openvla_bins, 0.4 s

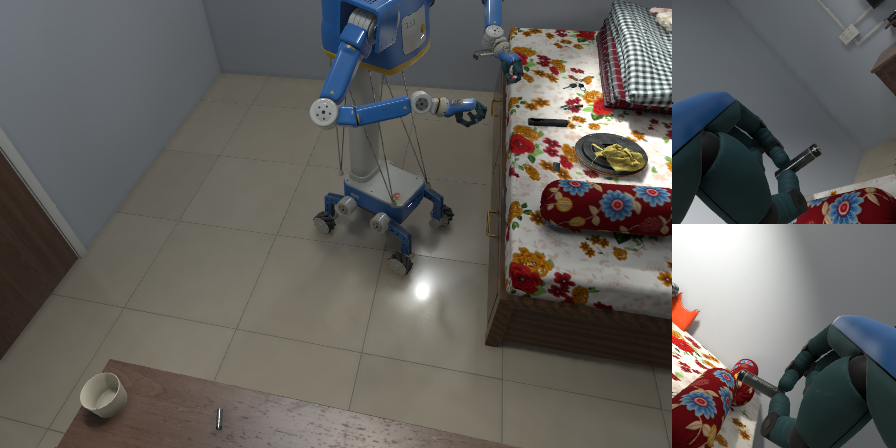R 490 -346 1633, 66 56 49, 74 -38 -56, 0, tips 18 36 106, 19 56 108, 6 45 63. L 675 -526 1789, 27 95 17, -25 -10 96, 0, tips 18 -35 106, 19 -55 108, 7 -44 63. Base. Camera 1429, -6 -68 -73

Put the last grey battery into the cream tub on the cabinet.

128 128 128 128 128 128 0 128 128 128 128 128 128 128 128 128 128 128 128 128 128 128 0 128 128 128 128 128 128 128 128 128 160 54 102
